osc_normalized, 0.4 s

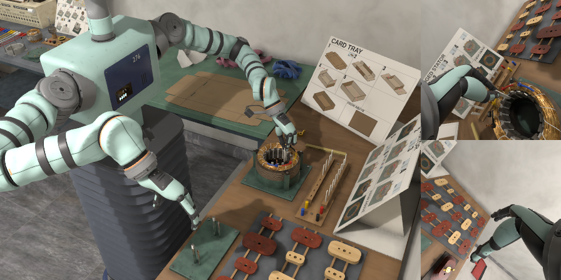R 457 -324 1166, 0 0 -100, 100 0 0, 81, tips 13 -10 103, 18 89 104, 3 90 105. L 476 221 948, 6 -2 -100, -95 30 -7, 0, tips 13 -32 105, 14 -44 106, 6 -37 59. Base. Camera 835 -728 1765, -45 65 -61, 85 52 -7

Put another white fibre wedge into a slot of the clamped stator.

[0.000, 0.000, 0.000, 0.000, 0.000, 0.000, -1.00, 0.000, 0.000, 0.000, 0.000, 0.000, 0.000, 0.000, 0.000, 0.000, 0.050, -0.017, -0.009, -0.003, -0.005, 0.042, 1.00, 0.000, 0.000, 0.000, 0.000, 0.000, 0.000, 0.000, 0.000, 0.000, 0.000, 0.000, 0.000]
